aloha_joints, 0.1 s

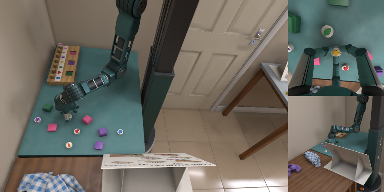R joints -51 6 99 -38 -89 -114, 357 231 29, 0 0 -100, -94 34 0, 22, tips 0 -19 151, 17 10 151, -17 10 151. Torso joints 709. Base. Camera 129 788 919, -16 -62 -77, -99 5 16
[-0.883, 0.099, 1.730, -0.657, -1.561, -1.993, 0.15, 0.000, -0.019, 0.151, 0.017, 0.010, 0.151, -0.017, 0.010, 0.151, 0.709, 0.000, 0.000, 0.000]

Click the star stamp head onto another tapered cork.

[-0.771, 0.063, 1.835, -0.642, -1.586, -2.074, 0.05, 0.000, 0.005, 0.138, -0.013, -0.008, 0.129, 0.013, -0.007, 0.129, 0.709, 0.000, 0.000, 0.001]
